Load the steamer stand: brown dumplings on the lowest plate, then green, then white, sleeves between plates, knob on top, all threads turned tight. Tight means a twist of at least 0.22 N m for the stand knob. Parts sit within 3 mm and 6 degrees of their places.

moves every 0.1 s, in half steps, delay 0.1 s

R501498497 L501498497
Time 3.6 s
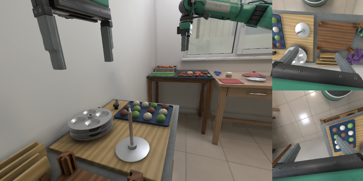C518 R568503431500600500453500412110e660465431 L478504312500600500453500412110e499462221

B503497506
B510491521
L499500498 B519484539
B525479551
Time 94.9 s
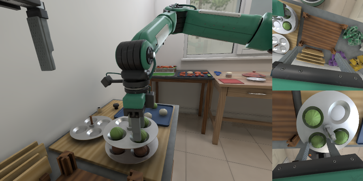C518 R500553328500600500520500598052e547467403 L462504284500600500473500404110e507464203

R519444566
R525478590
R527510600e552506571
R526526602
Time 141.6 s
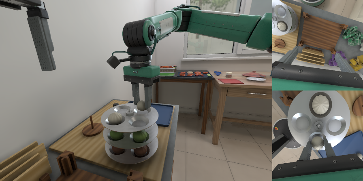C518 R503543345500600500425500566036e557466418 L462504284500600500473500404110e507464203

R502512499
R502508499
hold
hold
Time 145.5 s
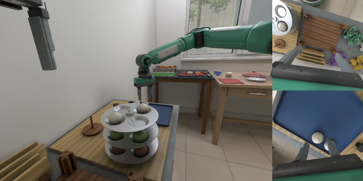C518 R510568421500600500408499460052e596487449 L462504284500600500473500404110e507464203

hold
R501498497
hold
hold
R504518498
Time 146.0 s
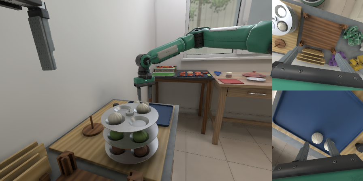C518 R510568421500600500408499460052e595487449 L462504284500600500473500404110e507464203

R504538498
R502542499
R502532499
R504518498
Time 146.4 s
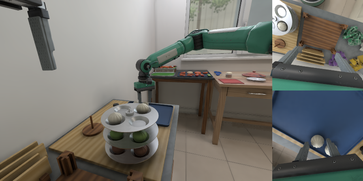C518 R510576421500600500408500460052e594490449 L462504284500600500473500404110e507464203

hold
hold
R501496497500500500483
hold
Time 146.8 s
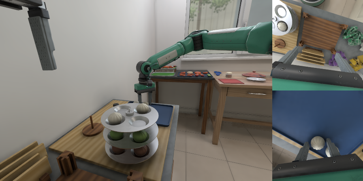C518 R510577421500600500408499460052e594491449 L462504284500600500473500404110e507464203

hold
R502498499
hold
R502494499
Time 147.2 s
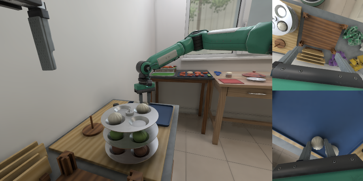C518 R510577421500600500408500460037e594491449 L462504284500600500473500404110e507464203

R502486499
R501472497
R501462497
R502472499
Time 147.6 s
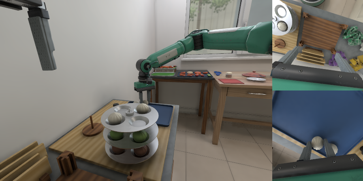C518 R510573421500600500408500460036e594490449 L462504284500600500473500404110e507464203

R502488499
hold
hold
R500470491500502500500
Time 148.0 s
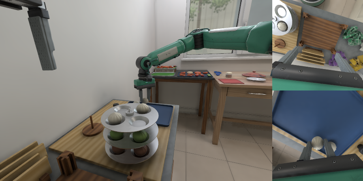C518 R510571421500600500408500460036e595489449 L462504284500600500473500404110e507464203

R500442480502504499500e493472494
R498426457502508499500
R496426432500510500500
R494436413500510500500
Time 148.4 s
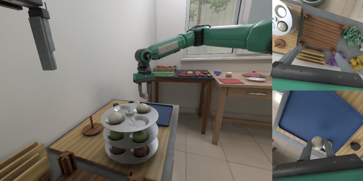C518 R510559414500600500406500465036e595484448 L462504284500600500473500404110e507464203

R494450404500508500500
R492456398500508500500e444472468
R491460397500510500500e442470464
R493462396500510500500e440470459
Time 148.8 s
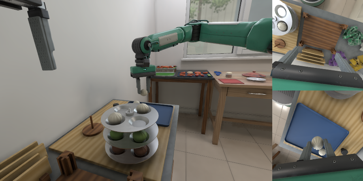C518 R507547391500600500404500472036e583476442 L462504284500600500473500404110e507464203

R493462396500510500500
R493462396500510500500
R492462398499510498500
R492460398500510500500
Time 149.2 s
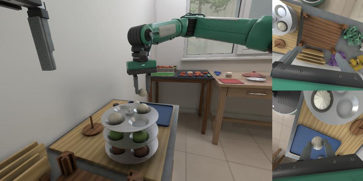C518 R504540368500600500402500479036e570471432 L462504284500600500473500404110e507464203

R492460398500510500500e444468438
R493462396498510501500e446468434
R493464396498508501500e447474430
R493472396500508500500
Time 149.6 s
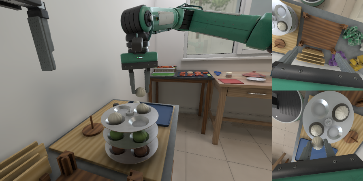C518 R502532346500600500401500487036e559464418 L462504284500600500473500404110e507464203

R492488398500510500500
R493526420500510500500
R498558446498508501500
R501564478
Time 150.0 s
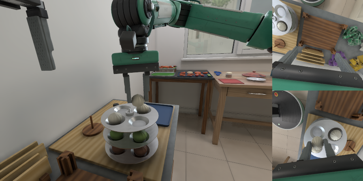C518 R500536328500600501400500493036e549465405 L462504284500600500473500404110e507464203

R503550497
R503526501
hold
hold
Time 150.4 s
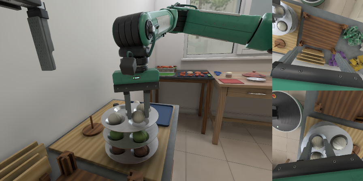C518 R500543327500600500400500494036e547468405 L462504284500600500473500404110e507464203

hold
hold
hold
R503498503
R504498505
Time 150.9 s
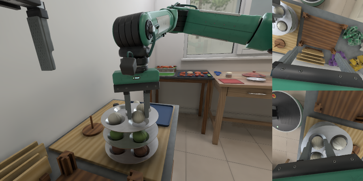C518 R500543327500600500400500494036e547468405 L462504284500600500473500404110e507464203

hold
hold
hold
R502504499e497496493
R502510499e495502494
